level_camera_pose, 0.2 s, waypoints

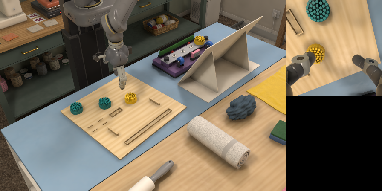R -142 834 1135, -2 100 7, -32 -7 94, 69, tips 0 -47 176, 30 125 157, 0 45 178, -30 124 157. Base. Camera 1808, -3 64 77, 100 4 0
R465709534498600507468493594069t500500500i500500500m500500500r500500500 B500500500

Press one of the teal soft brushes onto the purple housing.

R455710525497600506468493594070r500499500
